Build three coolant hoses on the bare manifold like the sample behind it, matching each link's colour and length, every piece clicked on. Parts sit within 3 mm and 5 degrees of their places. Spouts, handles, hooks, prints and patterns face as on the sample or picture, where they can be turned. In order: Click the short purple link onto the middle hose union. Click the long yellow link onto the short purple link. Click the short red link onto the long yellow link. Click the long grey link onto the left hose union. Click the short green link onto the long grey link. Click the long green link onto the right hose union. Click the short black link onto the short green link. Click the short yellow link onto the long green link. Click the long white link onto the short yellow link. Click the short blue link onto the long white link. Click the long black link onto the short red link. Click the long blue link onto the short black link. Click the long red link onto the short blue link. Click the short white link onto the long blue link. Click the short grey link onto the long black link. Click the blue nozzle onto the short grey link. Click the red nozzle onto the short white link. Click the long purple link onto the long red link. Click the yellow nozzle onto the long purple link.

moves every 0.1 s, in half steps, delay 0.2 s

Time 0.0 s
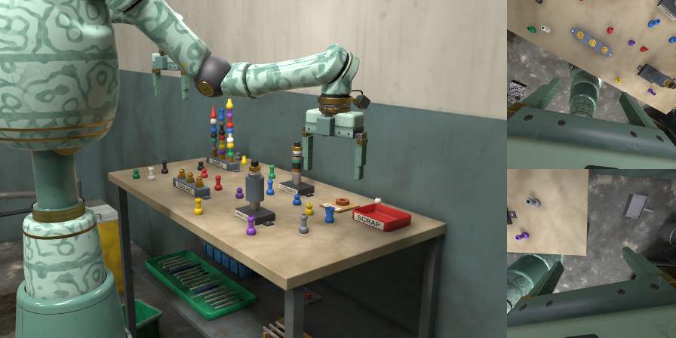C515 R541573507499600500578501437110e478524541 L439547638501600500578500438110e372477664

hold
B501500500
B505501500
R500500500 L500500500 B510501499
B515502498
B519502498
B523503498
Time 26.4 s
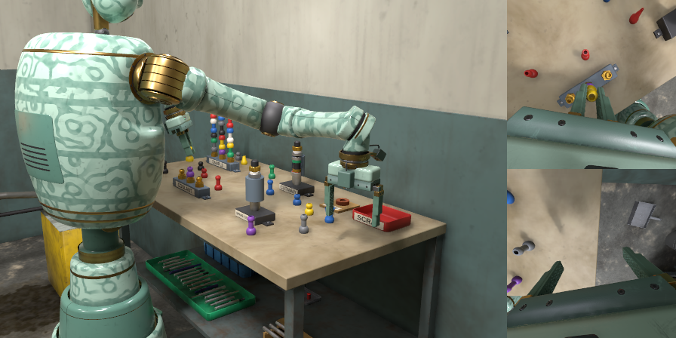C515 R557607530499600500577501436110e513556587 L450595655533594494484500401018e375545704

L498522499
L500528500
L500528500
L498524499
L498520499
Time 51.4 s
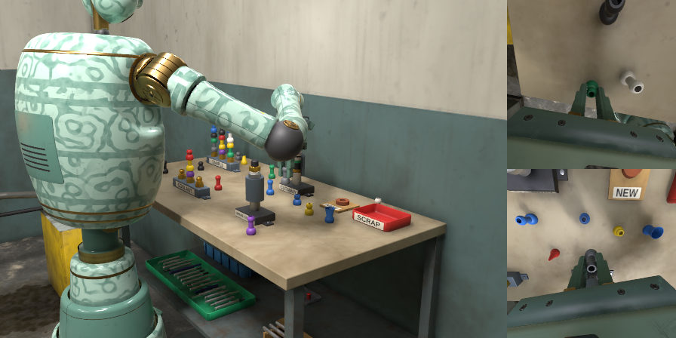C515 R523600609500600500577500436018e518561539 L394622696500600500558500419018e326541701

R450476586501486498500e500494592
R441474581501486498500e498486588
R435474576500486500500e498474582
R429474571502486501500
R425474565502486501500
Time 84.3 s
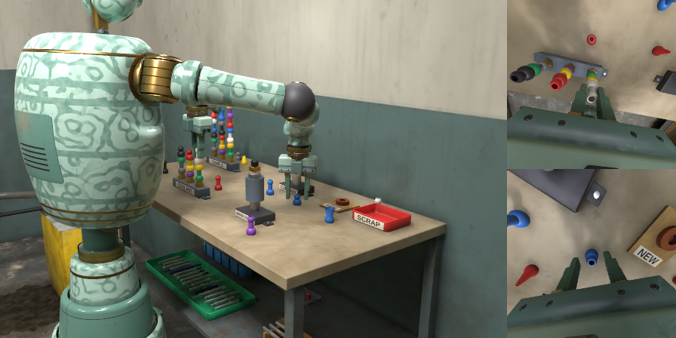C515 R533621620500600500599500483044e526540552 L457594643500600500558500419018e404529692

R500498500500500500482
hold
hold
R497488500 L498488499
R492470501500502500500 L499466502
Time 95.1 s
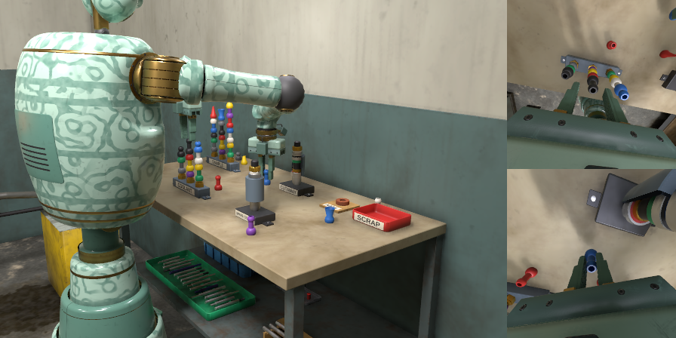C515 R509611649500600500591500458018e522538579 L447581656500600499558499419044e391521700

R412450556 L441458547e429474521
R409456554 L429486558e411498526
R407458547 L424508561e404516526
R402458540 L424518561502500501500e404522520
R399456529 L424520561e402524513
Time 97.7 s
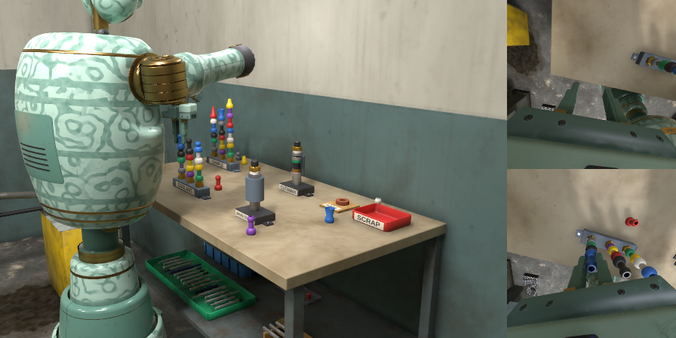C515 R439588668500600500591500459018e490520619 L399579696500600500558500419044e327525703

hold
hold
R501514498
R501520498498500499500
hold
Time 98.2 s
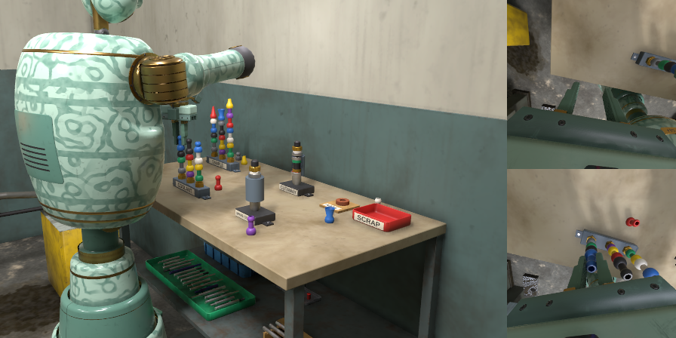C515 R438589668500600500591500459018e490520619 L399579696500600500558500419044e327525703

hold
R501514498
R501508498
hold
hold
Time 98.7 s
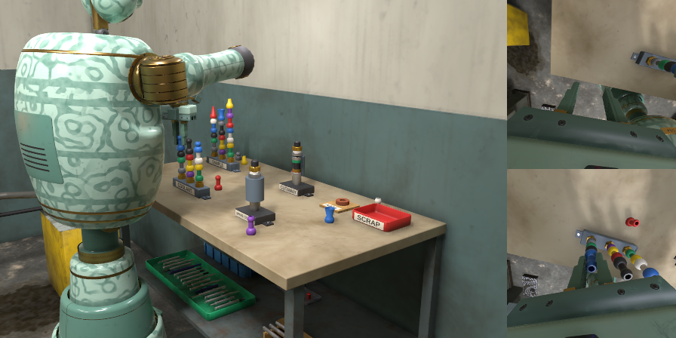C515 R438589668500600500591500459018e490520619 L399579695500600500558500419044e327525703

R500508497500500500500
hold
hold
R501520498
R501530498497500500500
R501532498
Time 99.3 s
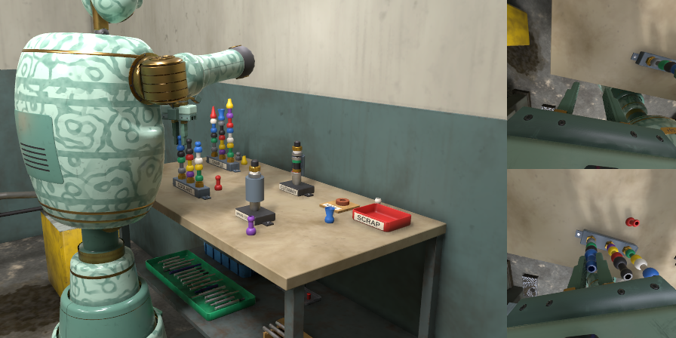C515 R438589668500600500591500459018e490520619 L399579696500600500558500419044e327525703

R501528498
R501520498
R501510498500500500500
R501508498
hold
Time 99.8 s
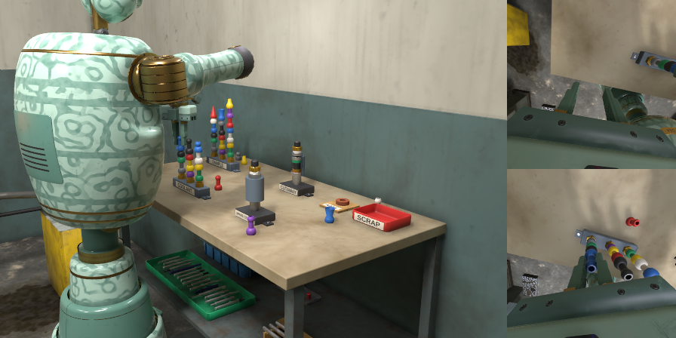C515 R438589668500600499591500459018e490520619 L399579695500600500558500419044e327525703

hold
hold
R501508498500500500526
hold
hold
hold
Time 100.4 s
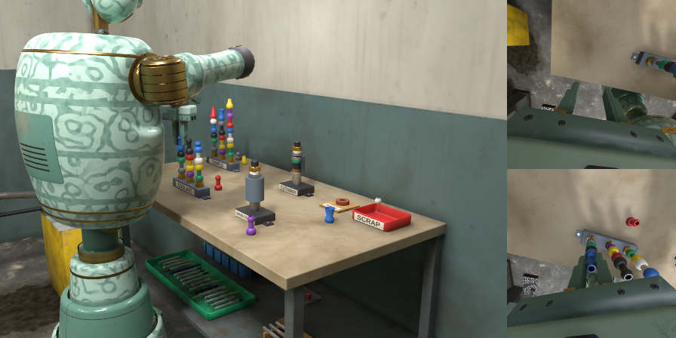C515 R438589668500600500591500459030e490520619 L399579696500600500558500419044e327525703

R498494499 L501500498
R500476500 L513504498501496498500
R503454500501502498500 L528508495500492500500
R513430498504504498500 L539510491500490500500
R524416494504504498500 L546512490500488500500
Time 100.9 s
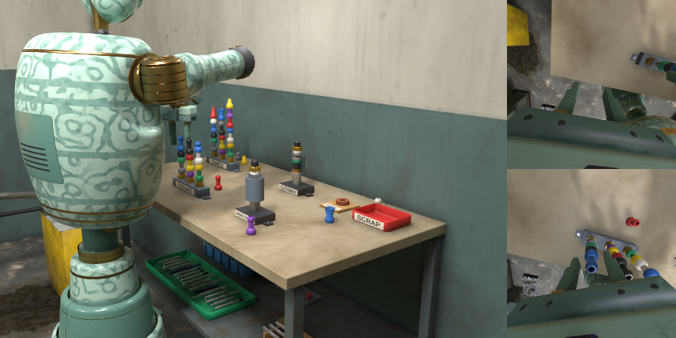C515 R438588668500600500591500459044e490520619 L400579696500600500559500419044e328525704

R543414490504504498500 L553514490501486498500
R563422485504504498500 L559516490501484498500
R584444480505504497500 L563518488500484500500
R596466477505504497500e558488442 L564518487500484500500
R602488477504504498500e562510440 L566518485500482500500
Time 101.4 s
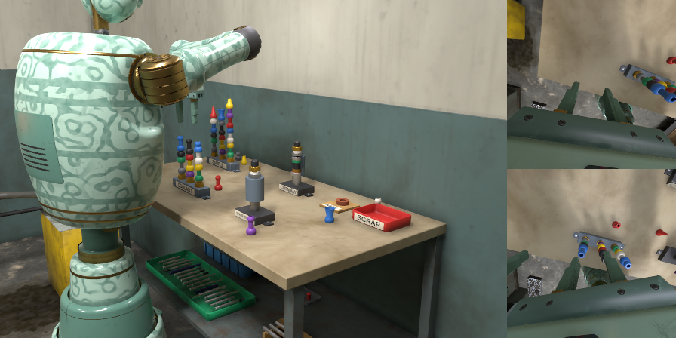C515 R447569666502600504590500455044e496506612 L412583694500600500568500427044e342525707

R603502478504504498500 L564518484501482498500
R605514477503504497500 L564518481500484497500
R602524474504504495500 L562520477500484497500
R600526476504504495500 L561520476500484500500
R600528476505506497500 L559520472500484500500
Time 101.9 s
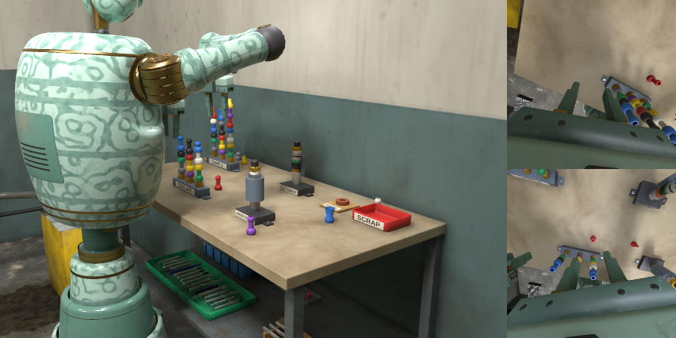C515 R474565660504600508588500452044e512507596 L429588690500600500578500438044e360526709

R600528473505506497500 L559518469501484498500
R600530470505504497500 L556518466501482498500
R598528469505504497500 L554518462501482498500
R597528467505504497500 L552518461501484498500e560516480
R597528465504504495500 L551518457498484499500
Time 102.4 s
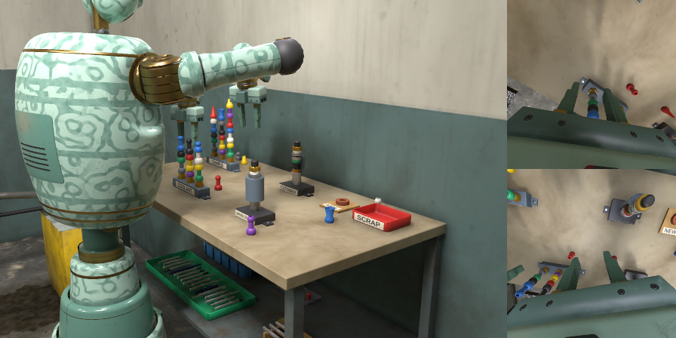C515 R500573654507599513586500449044e522515579 L445593682500600500587500451044e377528706

R595530463504504495500 L549518455498484499500
R594528462505504497500 L548518454501484498500
R595528460505504497500 L546520453501484498500
R595528458505504497500 L545524454500484500500
R593530456504506495500 L542526457500484500500
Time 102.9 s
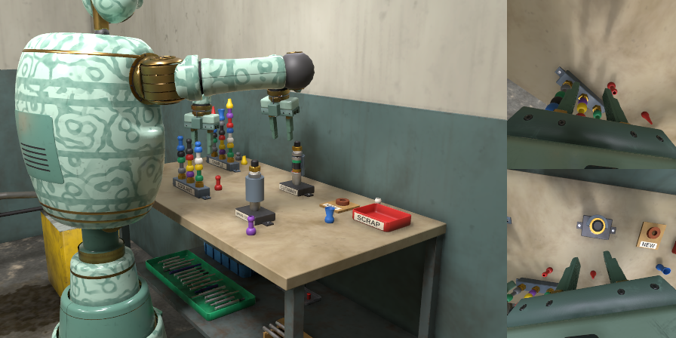C515 R526581645511598517584500446044e526523563 L458598671500600500593500464044e393531699

R592528455504506495500 L537528463500484497500
R591528452505504497500 L532528466500484497500
R591528449505504497500 L522530477500486500500
R590528448505504497500 L514530483500490500500
R588528450505504494500 L507520492500494500500
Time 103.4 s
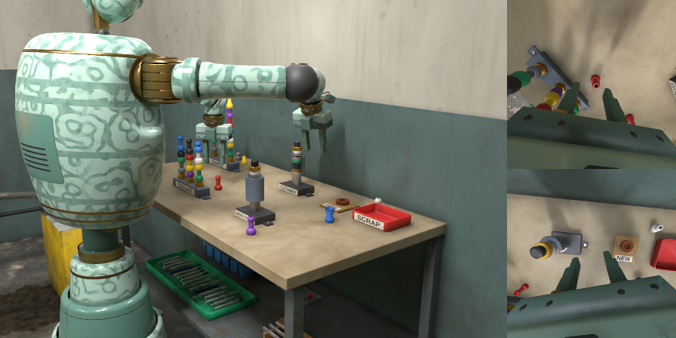C515 R550588633514597520582500442044e527529551 L469605661500600500598500478044e405535691

R590528451505504494500
R588532450504504495500
R588534450505506497500
R584538451505506494500
R579540457505504494500
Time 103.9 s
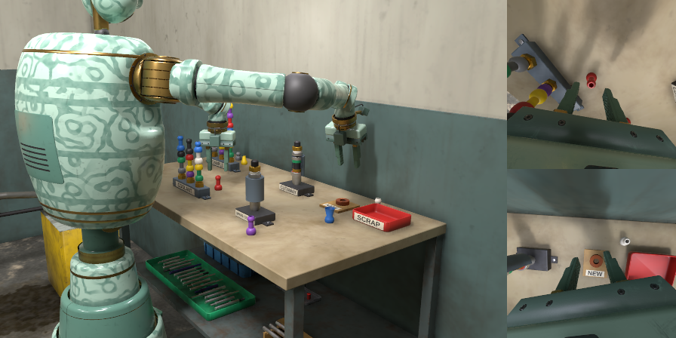C515 R574596620517596523580500440044e526534546 L471609659500600500599500484044e407538688

R560540467504504495500
R540536479504504495500
R520522489
R507508498
R499500502
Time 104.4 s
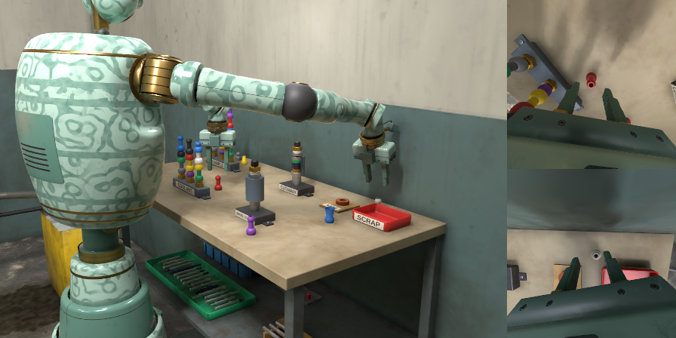C515 R592607609521594526577500436044e526540549 L471609659500600500599500483044e407538688

hold
R498502499 L500502500
R499518502 L498520499
R497536503 L497538500
R497546503e497516519 L497548500
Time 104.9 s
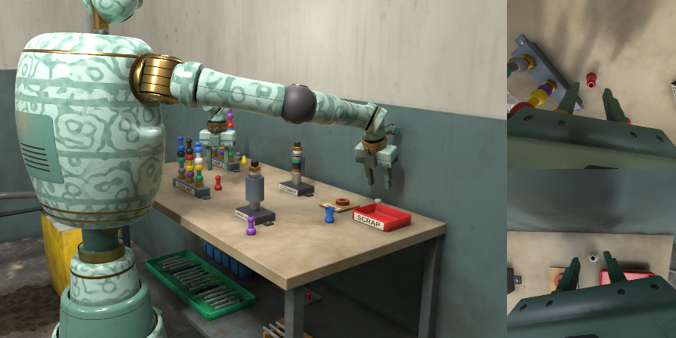C515 R593608609522594526577500436044e526541550 L471609659500600500599500483044e407538688

R499544502 L499546502
R498534499 L500534500
R498522499 L500522500
R500508500
L498502499
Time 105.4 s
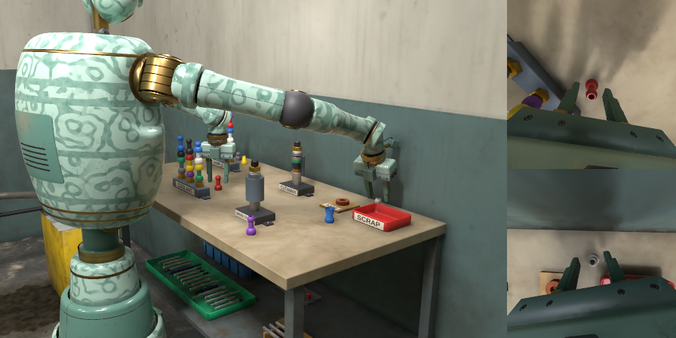C515 R592619610522594526577500436044e525545554 L471620659499600500599501483044e407544686

hold
R498498499
R498498499500500500460 L498500499500500497460
R498498499500500500460 L498500499500500497460
R498498499500500500474 L500498500500500500465
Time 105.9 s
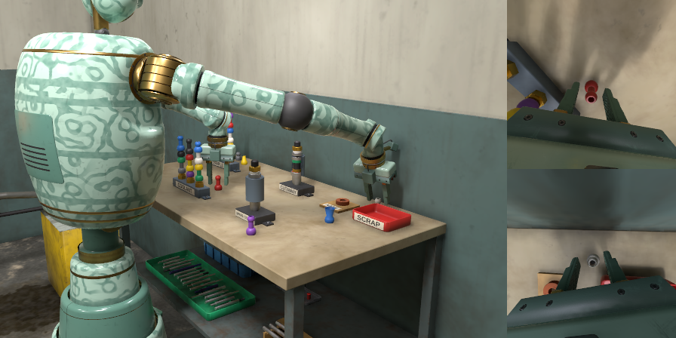C515 R593620610522594526577500436041e525546554 L471621659500600500599500483044e407545686

L500498500
R500500500 L500494500
L498478499500506500500
L498456499500514500500
L498430499500524500500
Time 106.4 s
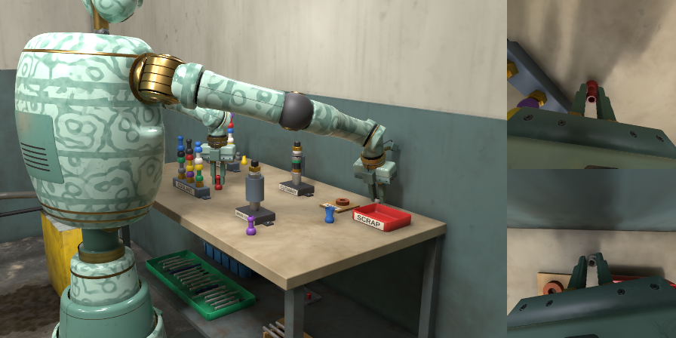C515 R593620609522594526577500436018e525546554 L471621659500600500599500483018e407545686

L497412500500532500500
L497400497500534500500
L494396495500534500500
L491394489500536503500
L485396484500536503500e496444505
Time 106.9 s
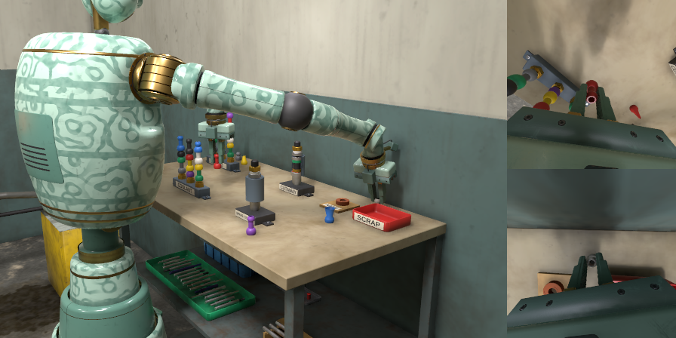C515 R593620610522594526577500436018e525546554 L470600658501600500591499460018e406534690

L474404469500536500500
L463412457500534500500
L455420451499534502500
L455430448499534502500
L463464457499532502500
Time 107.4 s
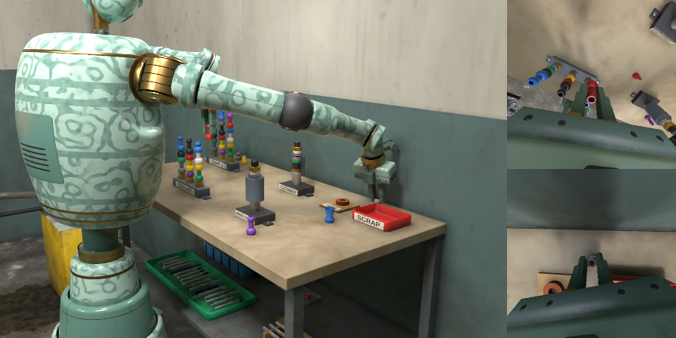C515 R592620610522594526577500436018e525546554 L464575651501600500574499433018e404519692

L474500469500526503500
L485512484
L494506495500506500500
L498500499
hold
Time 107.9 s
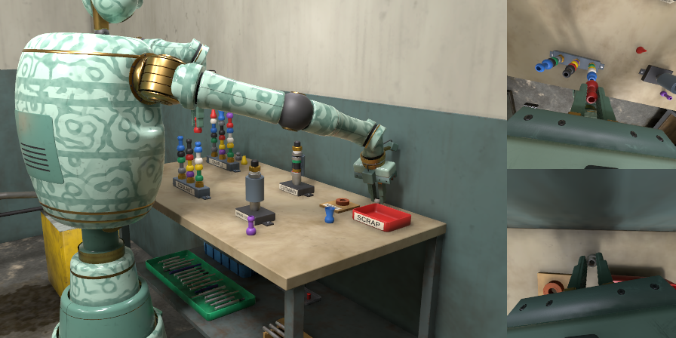C515 R593620610522594526577500436018e525546554 L457570643500600500559500419018e403514692

L498502499
L500520497
L500538497e507536501
L498542499
L498534499
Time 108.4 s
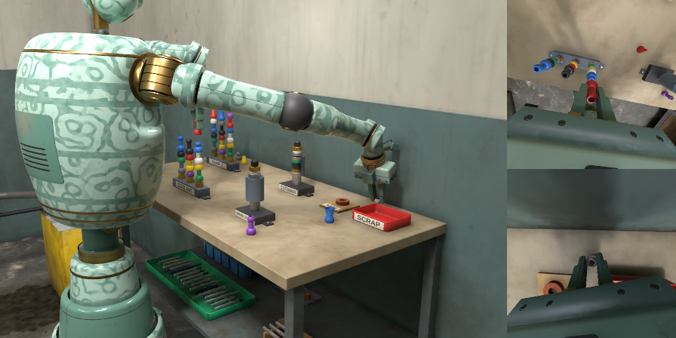C515 R592620610522594526577500436018e525546554 L457573643500600500558500418018e403515692

L498524499
L498520499
hold
L500504500
hold
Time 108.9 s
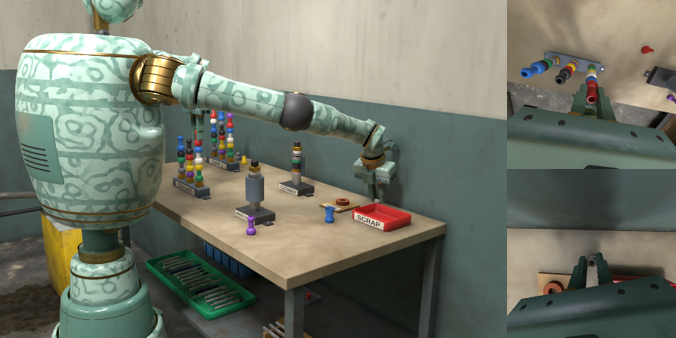C515 R593620610522594526577500436018e525546554 L457580643501600500558500418018e404522692

hold
L499512502499500502500
L499518502
L499520502
hold
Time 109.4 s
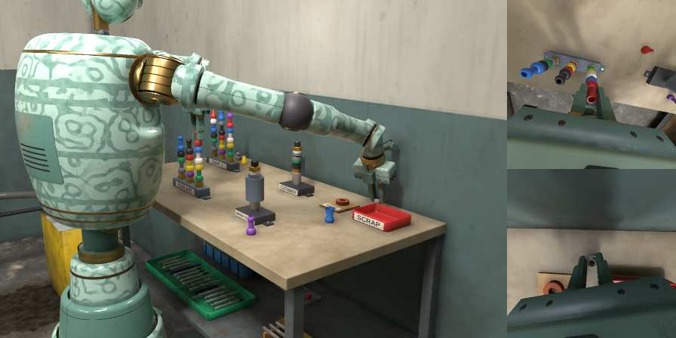C515 R592620609522594526577500436018e525546554 L457580643500600500558500418018e404522692

L499514502
L499508502
hold
hold
L497520500
L497530500500500503500
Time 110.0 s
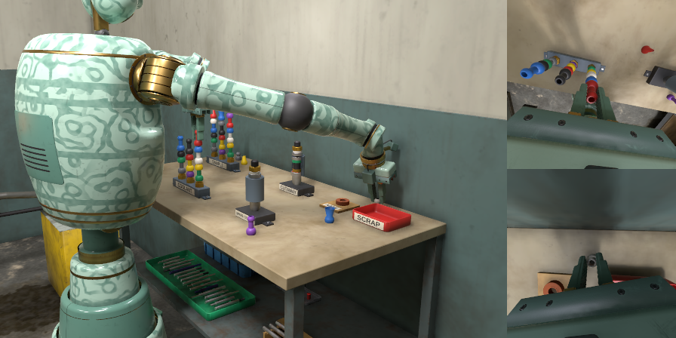C515 R592620609522594526577500436018e525546554 L457580643500600499558500418018e404522692

L497532503
L499528502
L499520502
L497510500500498500500
L498508499
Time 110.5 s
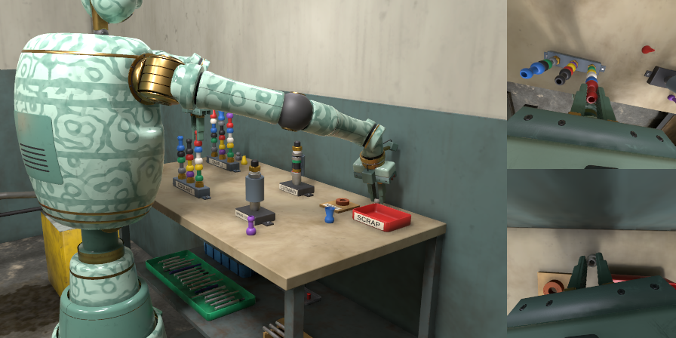C515 R592620609522594527577500436018e525546554 L457580643500600500558500418018e404522692

L500508500500500500500
hold
hold
L499508502500500500526
hold
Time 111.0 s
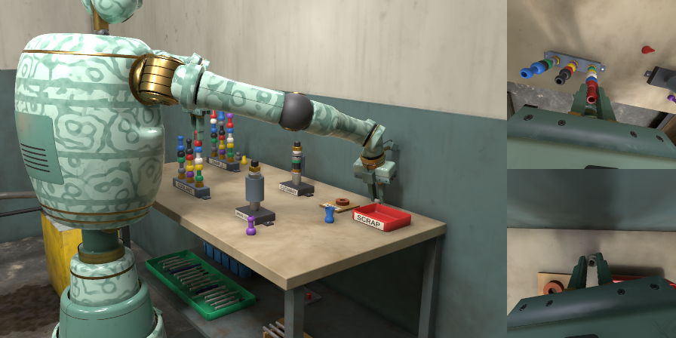C515 R592620609522594526577500436018e525546554 L457580643500600500558500419018e404522692

hold
hold
R497496500 L498496499
R490480502 L498484499
R479462503500498500500 L497468500
R457448507500496500500 L496452502e494472500
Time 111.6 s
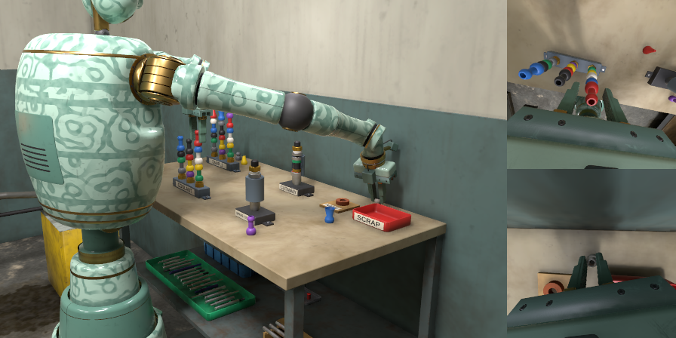C515 R592620610522594526577500436018e525546554 L457581643500600500558500418044e404522692

R434444512500496503500 L492444503
R416448518500496503500 L487440510
R406456520499494502500 L479440519
R401460523 L465444528
R398464523500496503500 L454454535
